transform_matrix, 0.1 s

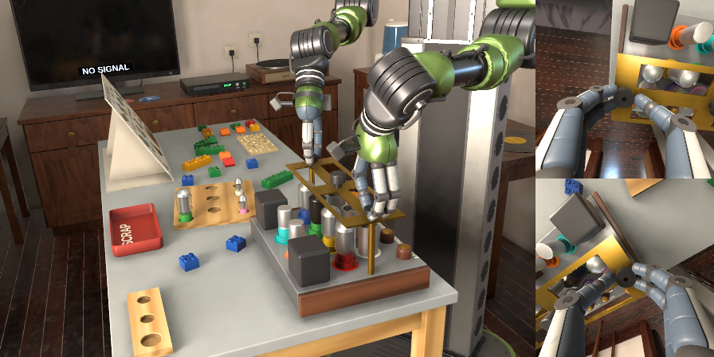R 308 -153 180, -1 0 -100, -90 -44 1, 22, tips 0 -21 145, 12 18 146, -12 18 147. L 473 80 181, 0 0 -100, -55 -84 0, 22, tips 0 22 145, 12 -18 147, -12 -16 147. Base. Camera 1205 448 570, -72 -58 -38, -61 79 -6
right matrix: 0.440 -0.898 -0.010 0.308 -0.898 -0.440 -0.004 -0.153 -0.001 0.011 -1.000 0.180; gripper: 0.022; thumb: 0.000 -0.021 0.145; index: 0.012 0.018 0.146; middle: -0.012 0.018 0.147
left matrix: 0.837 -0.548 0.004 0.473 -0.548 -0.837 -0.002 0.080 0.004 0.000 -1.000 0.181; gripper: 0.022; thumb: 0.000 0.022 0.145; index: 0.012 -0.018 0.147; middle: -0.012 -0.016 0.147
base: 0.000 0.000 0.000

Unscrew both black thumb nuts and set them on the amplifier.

right matrix: 0.395 -0.919 -0.002 0.309 -0.919 -0.395 0.002 -0.153 -0.002 0.001 -1.000 0.181; gripper: 0.004; thumb: 0.000 -0.006 0.140; index: 0.012 0.008 0.143; middle: -0.012 0.008 0.144
left matrix: 0.811 -0.585 -0.001 0.473 -0.585 -0.811 -0.001 0.079 0.000 0.001 -1.000 0.181; gripper: 0.003; thumb: 0.000 0.006 0.139; index: 0.012 -0.005 0.142; middle: -0.012 -0.004 0.142
